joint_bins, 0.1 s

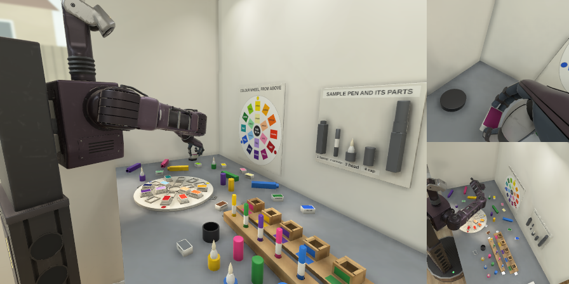R joints 78 -4 -94 63 40 -69 108, 611 139 59, 13 30 -95, 92 -40 0, 31, tips 13 18 104, 20 62 105, 5 62 105, -8 34 50, -18 33 46. Torso joints 620. Base. Camera -186 -688 349, 74 64 -19, 65 -76 -1

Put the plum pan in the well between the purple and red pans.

131 137 125 143 131 134 122 52 128 128 128 128 128 128 128 128 128 128 129 127 128 129 127 129 128 128 128
